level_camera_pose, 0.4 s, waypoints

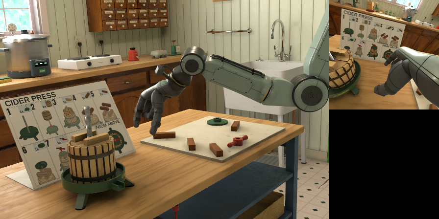R -80 324 1184, -33 92 -19, -55 -2 84, 55, tips 20 6 148, 20 107 150, 8 52 89, -13 49 79. Base. Camera 482, -1 23 97, 100 5 0
R480581546467592481445498584055t500500500i500500500m500500500r500500500 B500500500

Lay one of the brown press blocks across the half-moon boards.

R512592563469595490467499594076t500485500i500514499r500500499
